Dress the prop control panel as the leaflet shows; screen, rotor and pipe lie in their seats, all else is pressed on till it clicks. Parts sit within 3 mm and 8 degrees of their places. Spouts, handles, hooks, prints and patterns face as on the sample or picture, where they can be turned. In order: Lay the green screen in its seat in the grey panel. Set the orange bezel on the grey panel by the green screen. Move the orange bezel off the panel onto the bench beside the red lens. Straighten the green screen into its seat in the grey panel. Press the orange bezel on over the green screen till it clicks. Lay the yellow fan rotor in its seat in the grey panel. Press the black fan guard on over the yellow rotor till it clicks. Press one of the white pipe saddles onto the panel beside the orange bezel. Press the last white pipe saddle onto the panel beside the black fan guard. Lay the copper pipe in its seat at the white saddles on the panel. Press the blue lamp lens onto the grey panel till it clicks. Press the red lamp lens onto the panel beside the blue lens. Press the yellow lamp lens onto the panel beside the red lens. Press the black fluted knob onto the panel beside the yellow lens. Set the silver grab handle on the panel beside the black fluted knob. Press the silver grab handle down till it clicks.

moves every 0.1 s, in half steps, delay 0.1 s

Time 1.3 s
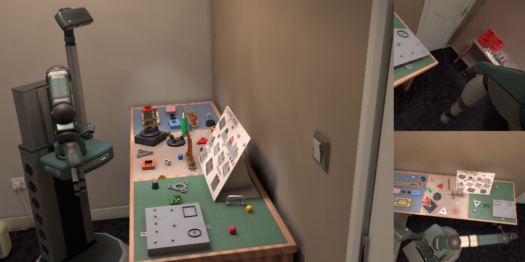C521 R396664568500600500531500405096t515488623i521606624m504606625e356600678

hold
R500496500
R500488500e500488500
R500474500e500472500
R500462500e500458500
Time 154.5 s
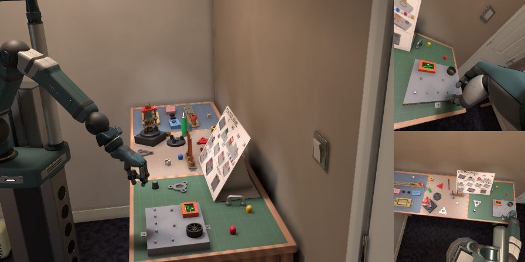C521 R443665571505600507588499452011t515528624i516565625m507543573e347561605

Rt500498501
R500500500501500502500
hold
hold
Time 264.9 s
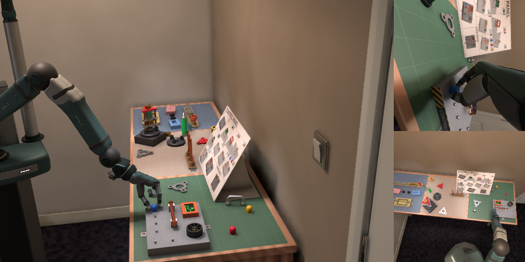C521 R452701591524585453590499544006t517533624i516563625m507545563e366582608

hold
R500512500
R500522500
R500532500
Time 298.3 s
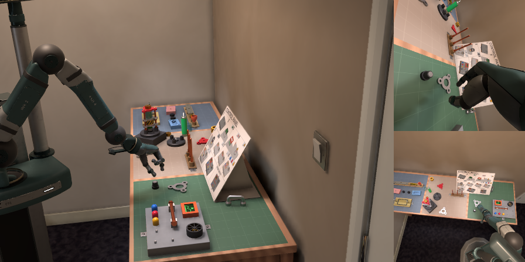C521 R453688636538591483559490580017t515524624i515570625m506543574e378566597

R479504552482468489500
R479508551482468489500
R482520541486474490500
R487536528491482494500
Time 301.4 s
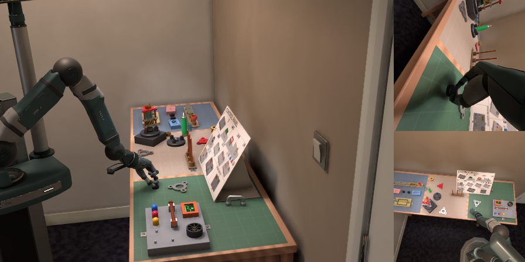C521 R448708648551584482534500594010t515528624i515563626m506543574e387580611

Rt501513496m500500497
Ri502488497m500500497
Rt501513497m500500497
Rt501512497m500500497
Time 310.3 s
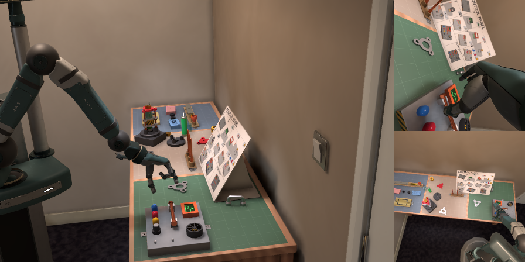C521 R463683599525594478585489552052t515501624i515592626m507544574e378563582

R487496610517496506500
R483496609517496506500
R479498608517496506500
R476498605517496506500
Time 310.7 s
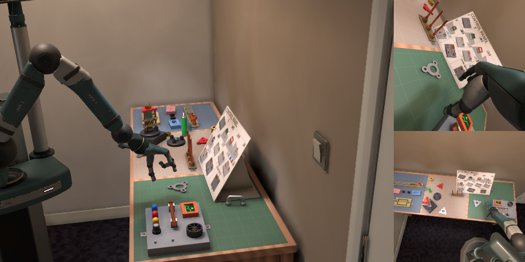C521 R461683622521597490584487553052t515501624i515592626m507544574e378564590

R473498600515496508500
R475498583513496507500
R481498561509498504500
R487500534
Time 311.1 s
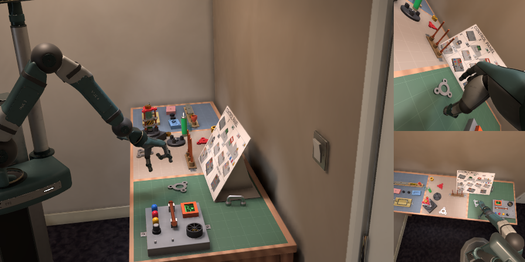C521 R456682640516599500583486554052t515501624i515592626m507544574e377565596

hold
R497498503
R498498501500500500500
B501500499
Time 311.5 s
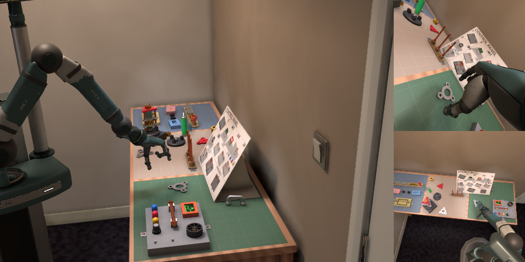C521 R455682643516599501583486554052t515501624i515592626m507544574e376565598

B505500491
B515500478
R501500496 B526499461
B536498447
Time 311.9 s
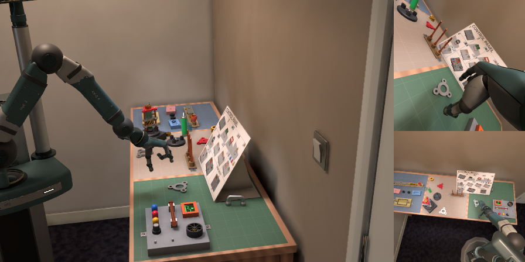C521 R459682635516599500585486551052t515501624i515592626m507544574e378565594

R501500494 B544498436
R500500498 B549497431
B551497427
B549497427
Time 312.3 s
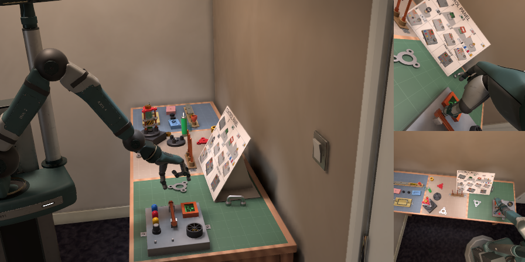C521 R476682593516599497593486534052t515501624i515592626m507544574e388565571

B546497433
B540498440
B532498453
B522499468
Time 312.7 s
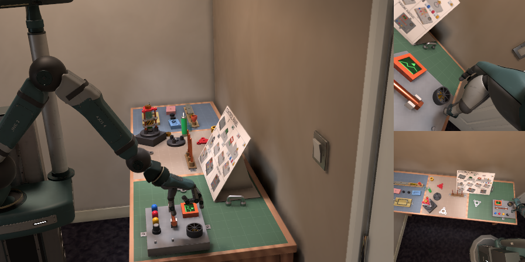C521 R485682550515599495598486516052t515501624i515592626m507544574e395565543

R499498504 B510499485
R499500506
hold
hold
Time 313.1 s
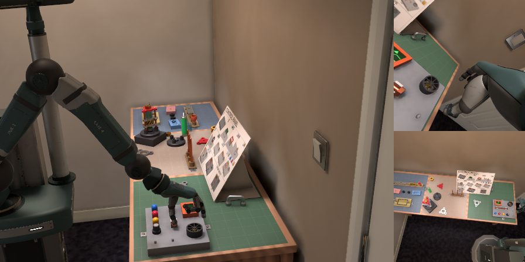C521 R486682541515599494598486512052t515501624i515592626m507544574e396565534

hold
hold
hold
hold
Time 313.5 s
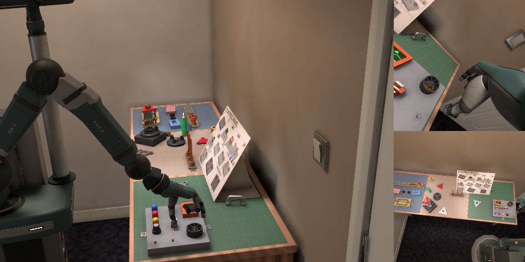C521 R486683541515599494598486512052t515501624i515592626m507544574e396565534

hold
R518502517506502501500 B500500500
R539504534510504500500
R560506556516506502500
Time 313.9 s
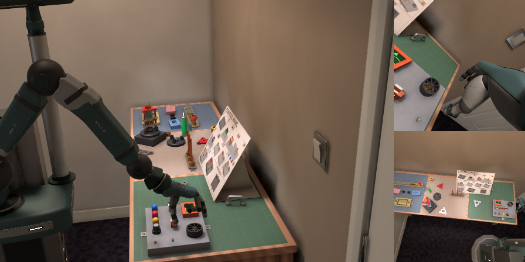C521 R488683543514599496598486511052t515501624i515592626m507544574e397566535

R571506569520508503500
R573508580521510505500
R572508584522510503500
R569508587520508503500
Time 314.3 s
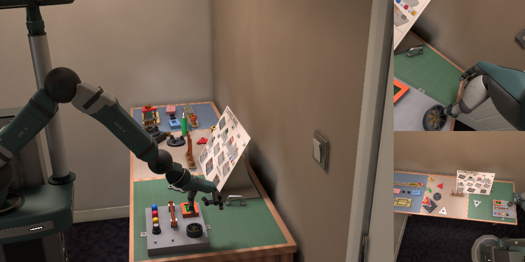C521 R502684558511599509599489503052t515501624i515592626m507544574e405573539

R566508591519508505500
R561508593519508505500
R559508595519510505500
R555508596519510505500
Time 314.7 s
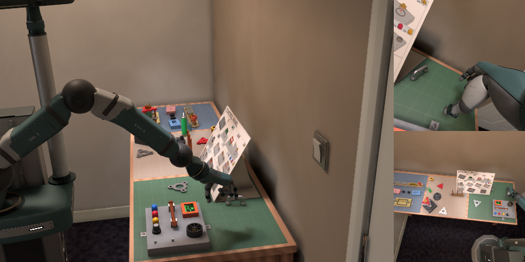C521 R515686577508597522600493496052t515501624i515592626m507544574e413583546

R552508597519508505500
R548510598517508504500
R541516593517508504500
R527530564512506503500
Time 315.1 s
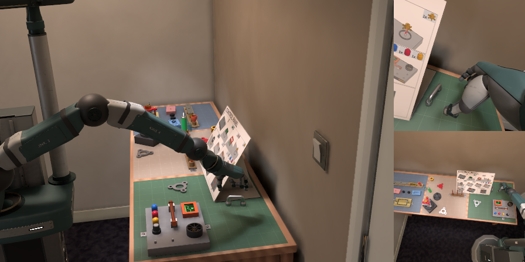C521 R526688597505594533599498489052t515501624i515592626m507544574e419596555

R513540532
R503530511
R500512502
hold
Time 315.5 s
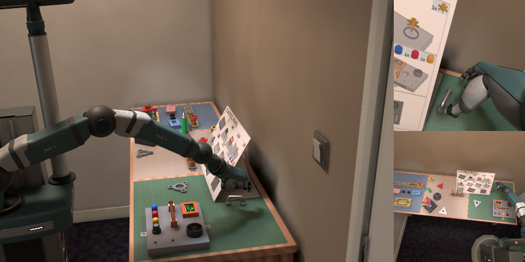C521 R528694604505593537599500488052t515501624i515592626m507544574e423607559

hold
hold
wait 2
R501514511500500500500
R501528521500498500500
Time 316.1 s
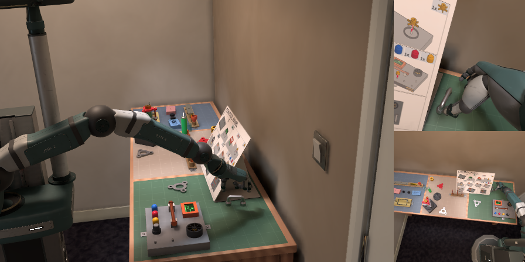C521 R528694603505593537599500488052t515501624i515592626m507544574e422606559

R501538523
R501536515500498500500
R499534506
R500530502
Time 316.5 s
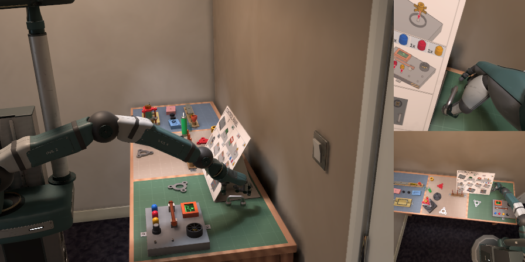C521 R529701607504593537599500489052t515501624i515592626m507544574e424613561

R500530502
R500524502
R498514500
hold
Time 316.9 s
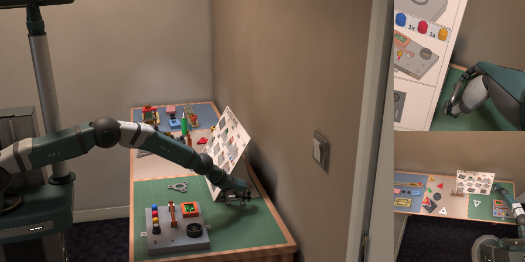C521 R528707608504593537599500489052t515501624i515592626m507544574e425617561

R500500500
R500500500
hold
hold
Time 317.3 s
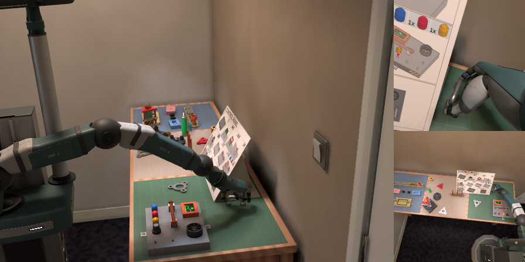C521 R528708608504593537599500489052t515501624i515592626m507544574e425617561

Rt500506500i500496500
hold
Rt500506500i500496500
Rt500505500i500496500
Rt500501500i500496500
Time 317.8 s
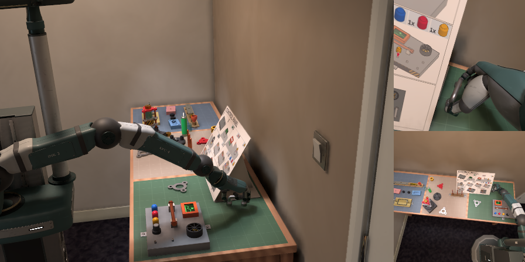C521 R528708608504593537599500489044t515507624i515588626m507544574e425617561

Rt500505500
Rt500510500i500492500m500500497
Rt501515500i501488500
Ri501487500m500500497
Rt501514499i501486499m500500497
Rm500500497
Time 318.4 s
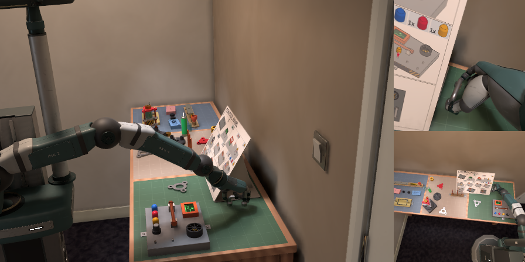C521 R528708607504593537599500489041t515509624i516587625m507544571e425617561

Rm500500497
Rm500500497
hold
Rm500500497
hold
R500500502
Rm500501498
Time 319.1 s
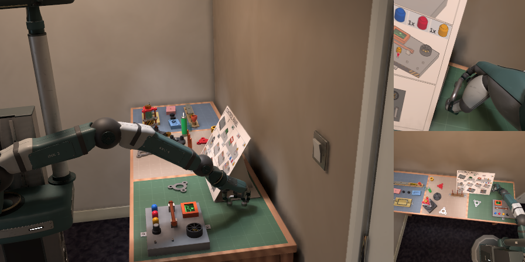C521 R528708608504593537599500489041t515509624i516587625m507544565e425617561

hold
R500500500
R500496500t501515499i501485500
R500474500t501516499i501484500
R496446499
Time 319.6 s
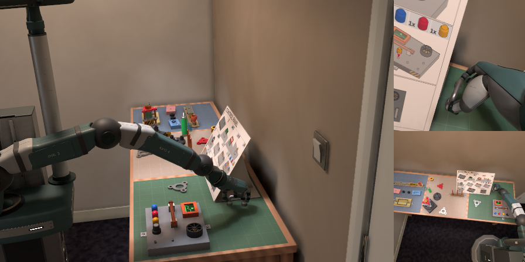C521 R528707608504593537599500489042t515509624i516587625m507545563e425617561

R483420496i501483499
R462412488
R431430481
R406456473
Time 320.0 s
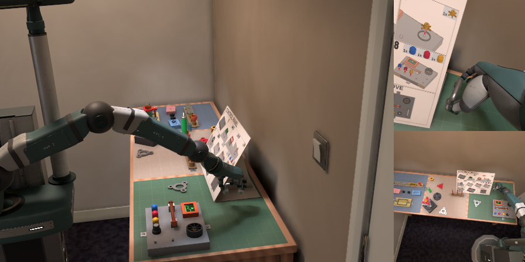C521 R524692606505593538599500489041t515509624i516586626m507545563e421604560

R392476469
R388482468500498500500
R386486468
R389486466
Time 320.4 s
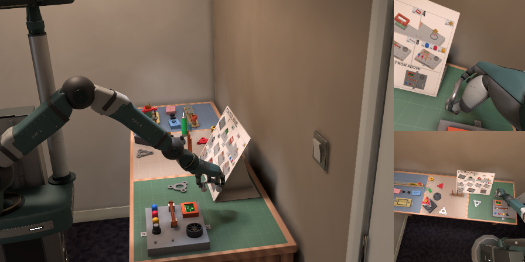C521 R502686599505592538599499490041t515509624i516586626m507545563e410583556

R389486466
R395486468
R412490472
R435492480500500502500
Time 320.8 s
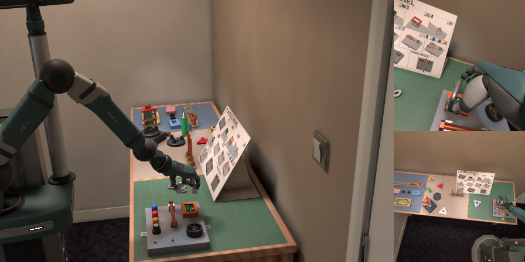C521 R480683592505592538599499490041t515509624i516586626m507545563e398569552

R464496489
hold
hold
hold
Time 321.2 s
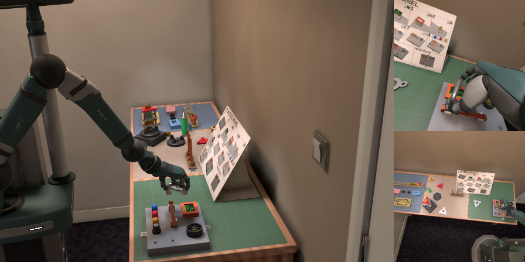C521 R474683590504592538599499490041t515509624i516586626m507545563e393565550

hold
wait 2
B500500495
B500500482
B500500466
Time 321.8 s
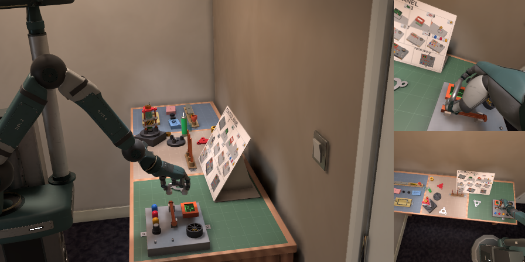C521 R474683590504592538599500490041t515509624i516586626m507545563e393565550

B500500460
B500500469
B502500488
B509500504
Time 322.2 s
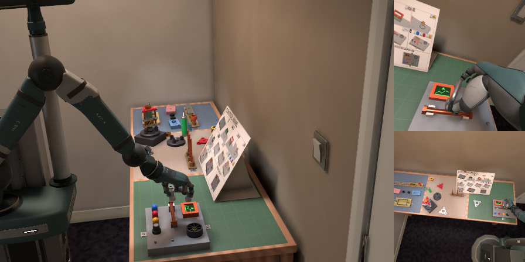C521 R478683577508592538598500480041t515509624i516586626m507545563e393565545

B522500515
B535501523
R499500496 B547501529
B556502533
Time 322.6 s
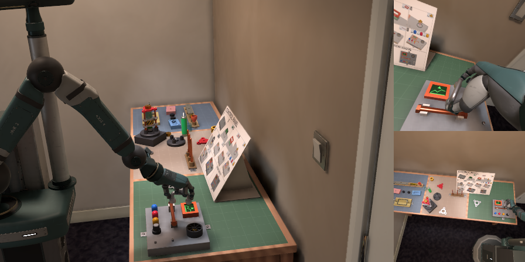C521 R478683573507592538599500483041t515509624i516586626m507545563e394565539

R500500502 B563502536
B567503539
B568503539
B565502537
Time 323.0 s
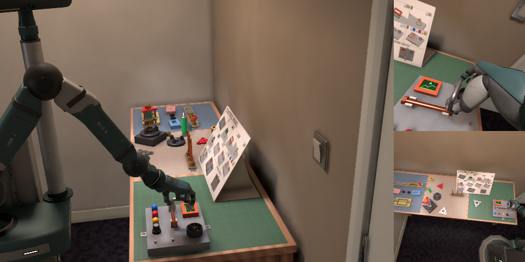C521 R479683563503592538600500494041t515509624i516586626m507545563e399565520

B560502533
B553502530
B543501526
B531501517
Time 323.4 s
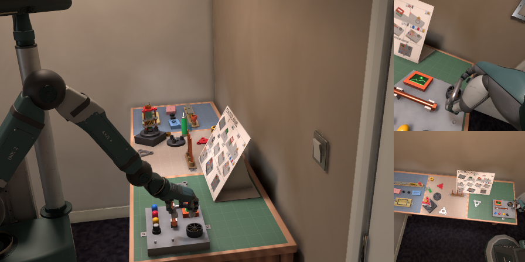C521 R481683552499592538600500504041t515509624i516586626m507545563e406565501

R500500500 B518501510
hold
hold
hold
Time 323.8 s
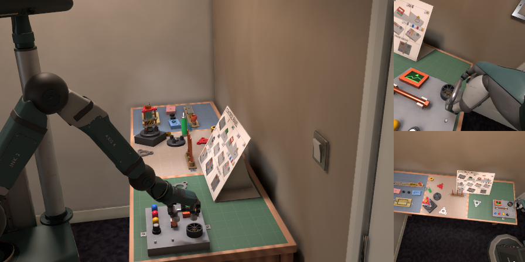C521 R482683547497592538600500507041t515509624i516586626m507545563e409565495

Rt502517499i500484499
hold
hold
hold
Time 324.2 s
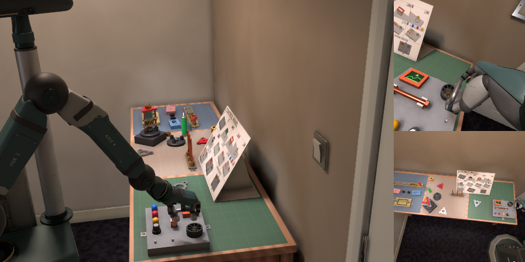C521 R482683547498592538600500507041t516509625i515586625m507545563e409565495

R474500496500498500500 B500500500
R444500492502498500500
R415500487502496500500
R405506485501494502500
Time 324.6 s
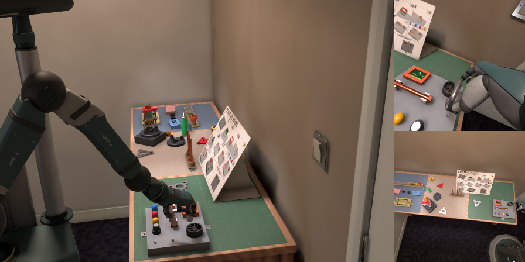C521 R477683547497592539600500508041t516509625i514586625m507545563e407564494

R427526488501496502500
R460540494
R485532501t500516498i502484499
R496512501
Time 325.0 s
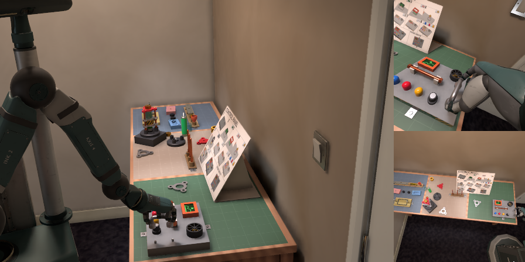C521 R463687544495592540599501510041t516509625i514586625m507545563e404562494

hold
hold
hold
hold
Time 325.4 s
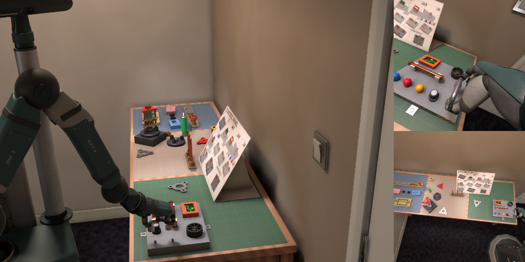C521 R462689544495592540599501511041t515509624i515586626m507545563e405563495

hold
R509518496497498497500
R516536494495496497500
R514544495
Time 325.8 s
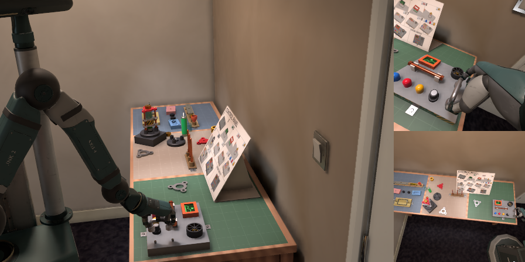C521 R463690544495592539599500511041t515509624i515586626m507545563e406563496

R507536498
R503530497
R500526498
R500518498
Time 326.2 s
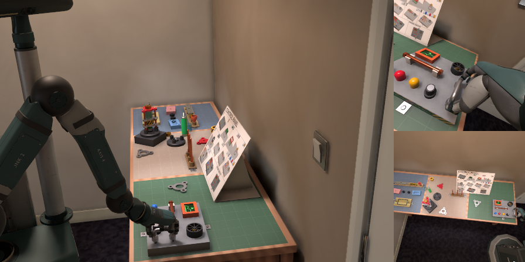C521 R465698543496593537599500512041t515509624i515586626m507545563e412569499

hold
hold
hold
Rt500509500i500492500
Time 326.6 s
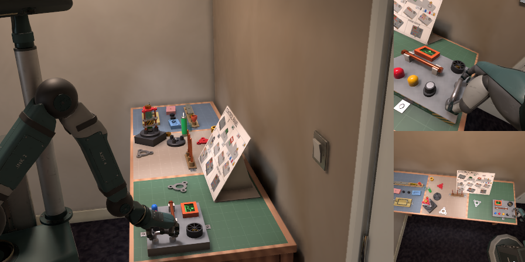C521 R465700543496593537599499512042t515509624i516586625m507545563e413570500

Rt499500500i500501500
Rt500498500i500502500
Rt500496500i500504500
Rt500493500i500506500m500499503
Rt500493500i500506500m500500506
Rt500496500i500503500m500500506
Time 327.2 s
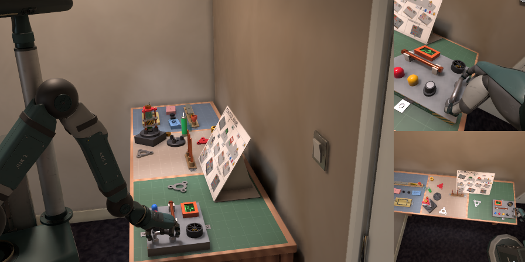C521 R465700543496593537599500512050t515503624i515592625m507544564e413570500

Rt500499500i500499500m500500506
Ri500499500m500499505
Rt500501500m500499504
Rm500500503
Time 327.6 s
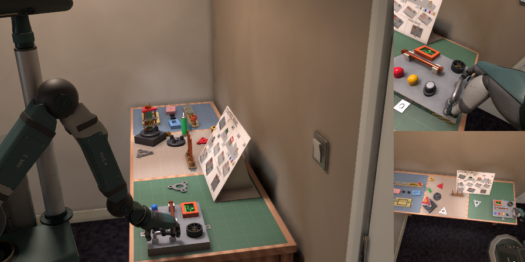C521 R465700543496593537599500512052t515501624i515593625m507544572e413570500

hold
hold
R500474500
R500448500499498498500
R498436501494488492500
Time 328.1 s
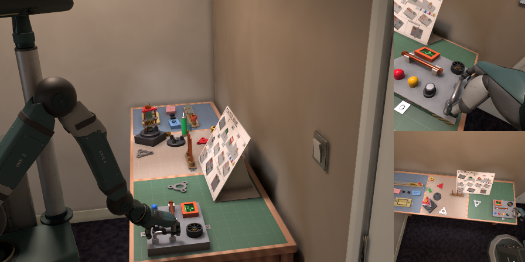C521 R465697543496593537599499512052t515501624i515593625m507544574e412569499

R496444501487478486500
R495462503483474484500
R495480503482472483500
R495490503482472481500
